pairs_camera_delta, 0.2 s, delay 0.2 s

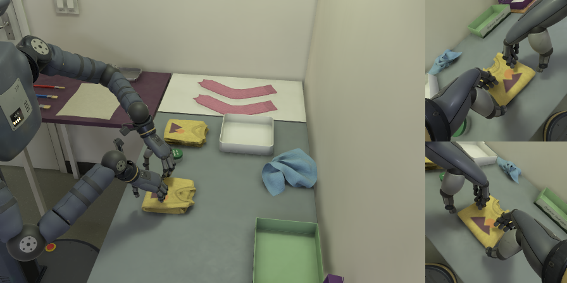R -215 173 1383, -13 67 73, 97 -7 25, 56, tips 15 11 124, 21 82 125, 4 82 125, -13 83 121, -28 85 109. L -203 109 1468, -17 86 48, -89 -35 31, 56, tips 15 -11 124, 21 -82 125, 4 -82 125, -13 -83 122, -28 -85 109. Base. Camera 1042, 1 -80 -60

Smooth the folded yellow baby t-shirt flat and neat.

R: position x=-11 y=+18 z=+18 rotation rx=+0.1 ry=-0.1 rz=+0.0 grip=-1 thumb thumb_x=+0 thumb_y=+0 thumb_z=+0 index index_x=+0 index_y=+0 index_z=+0 middle middle_x=+0 middle_y=+0 middle_z=+0 ring ring_x=+0 ring_y=+0 ring_z=+0 little little_x=+0 little_y=+0 little_z=+0 | L: position x=-12 y=+21 z=+16 rotation rx=+0.0 ry=+0.1 rz=-0.2 grip=-1 thumb thumb_x=+0 thumb_y=+0 thumb_z=+0 index index_x=+0 index_y=+0 index_z=+0 middle middle_x=+0 middle_y=+0 middle_z=+0 ring ring_x=+0 ring_y=+0 ring_z=+0
